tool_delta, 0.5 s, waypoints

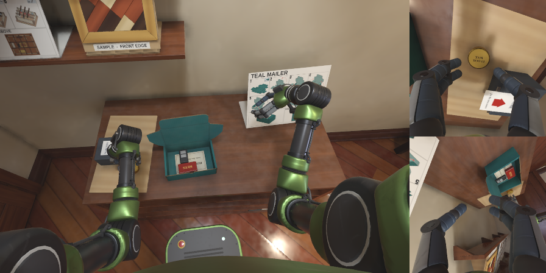R 215 655 503, -61 78 12, -35 -13 -93, 40, tips 0 -29 146, 12 28 147, -12 28 147. L -349 861 353, 0 100 0, -99 0 -16, 58, tips 0 38 145, 12 -37 147, -12 -36 147. Base. Camera 956, 0 87 49, 100 0 0

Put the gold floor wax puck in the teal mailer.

R500500500500500500499t500501500i500500500m500500500 L498501569500500500516t500508500i500492500m500491500 B500500500
